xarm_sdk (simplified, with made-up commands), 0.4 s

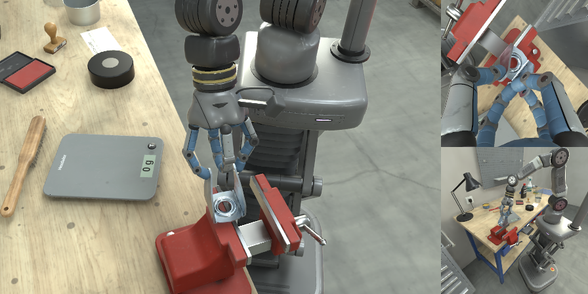R 404 -92 1115, 35 14 -93, 40 -92 1, 35, tips 0 -23 122, 4 0 114, 0 25 122, -4 0 114. Camera 847 -53 1631, -68 -7 -73, -12 99 2
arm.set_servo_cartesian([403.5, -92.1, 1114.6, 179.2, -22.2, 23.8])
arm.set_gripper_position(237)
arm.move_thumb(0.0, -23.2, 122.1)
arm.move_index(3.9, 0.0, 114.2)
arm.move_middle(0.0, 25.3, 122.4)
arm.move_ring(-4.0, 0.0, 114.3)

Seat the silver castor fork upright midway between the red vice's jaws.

arm.set_servo_cartesian([386.0, -49.5, 1113.4, 179.9, -22.4, 27.3])
arm.set_gripper_position(136)
arm.move_thumb(0.0, 2.8, 107.1)
arm.move_index(-9.1, 0.0, 104.2)
arm.move_middle(0.0, -12.8, 98.3)
arm.move_ring(9.1, 0.0, 104.2)
